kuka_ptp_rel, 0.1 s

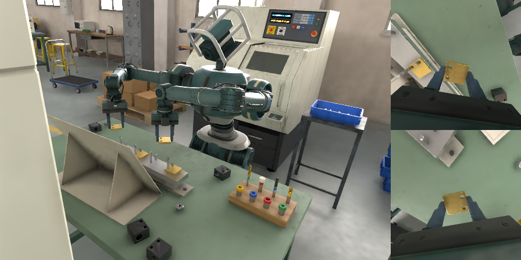R joints 98 78 -93 119 -86 93 -13, 372 -344 110, 0 0 -100, 81 -59 0, 49. L joints 105 5 -97 102 -76 82 -41, 344 -62 123, 0 0 -100, -70 72 1, 49. Torso joints 367. Base. Camera 1121 612 631, -76 -51 -41, -57 82 6

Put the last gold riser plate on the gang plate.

R: PTP_REL {A1 1.27, A2 -4.91, A3 0.59, A4 -1.62, A5 1.63, A6 0.99, A7 12.10}
R: GRIP(37.2)
L: PTP_REL {A1 -0.22, A2 1.27, A3 0.97, A4 -3.38, A5 -0.23, A6 2.18, A7 -14.58}
L: GRIP(37.2)
SET_torso({t1 -1.1})
